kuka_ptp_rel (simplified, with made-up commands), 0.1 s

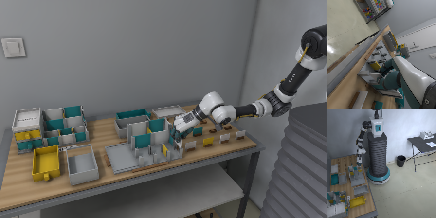R joints -11 26 110 0 -59 4, 401 -408 102, 5 -38 -92, 100 6 3, 0, tips 16 40 124, 24 54 125, 7 54 125, -10 43 56, -22 42 50. Torso joints 438. Base. Camera 797 409 692, -32 -84 -44, -94 35 3

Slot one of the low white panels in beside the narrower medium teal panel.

; hold
